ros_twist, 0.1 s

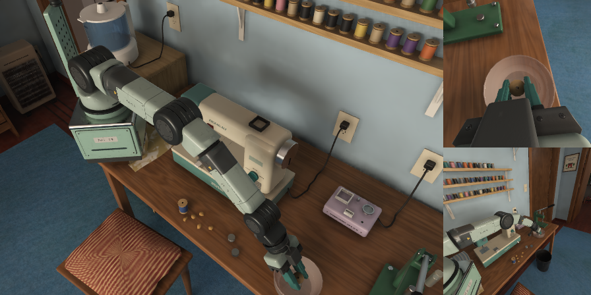R 558 -588 40, 44 -43 -79, -70 -71 0, 30. Camera 337 -941 951, 4 69 -72, 100 -7 -2

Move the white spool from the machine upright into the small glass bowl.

twist: {linear: {x: 0.002, y: -0.002, z: -0.004}, angular: {x: 0.00, y: 0.00, z: 0.00}}
gripper: {position: 0.053}
